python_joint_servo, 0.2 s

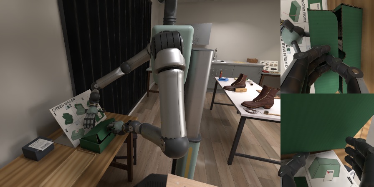R joints 55 22 -85 56 -48 18 21, 552 -20 95, -7 66 -75, -8 75 66, 76, tips 0 -48 145, 23 46 146, 0 46 146, -23 46 147. L joints -10 31 -62 104 31 -13 14, 394 12 117, 79 -45 -42, -36 22 -91, 0, tips 0 6 144, 23 -3 146, 0 -8 148, -23 1 144. Torso joints 922. Base. Camera 115 808 688, 9 -93 -36, -99 -11 1
right.servo_j([0.965, 0.387, -1.491, 0.984, -0.846, 0.310, 0.369])
right.gripper.move(0.076)
right.move_thumb(0.000, -0.048, 0.145)
right.move_index(0.023, 0.046, 0.146)
right.move_middle(0.000, 0.046, 0.146)
right.move_ring(-0.023, 0.046, 0.147)
left.servo_j([-0.167, 0.543, -1.089, 1.820, 0.541, -0.227, 0.246])
left.gripper.move(0.000)
left.move_thumb(0.000, 0.006, 0.144)
left.move_index(0.023, -0.003, 0.146)
left.move_middle(0.000, -0.008, 0.148)
left.move_ring(-0.023, 0.001, 0.144)
torso.move(0.922)
base.move(0.000, 0.000, 0.000)

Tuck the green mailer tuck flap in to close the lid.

right.servo_j([0.949, 0.412, -1.485, 1.035, -0.822, 0.282, 0.360])
right.gripper.move(0.074)
right.move_thumb(0.000, -0.047, 0.145)
left.servo_j([-0.148, 0.552, -1.082, 1.822, 0.512, -0.241, 0.262])
left.move_thumb(0.000, 0.004, 0.143)
left.move_middle(0.000, -0.004, 0.147)
left.move_ring(-0.023, -0.002, 0.146)
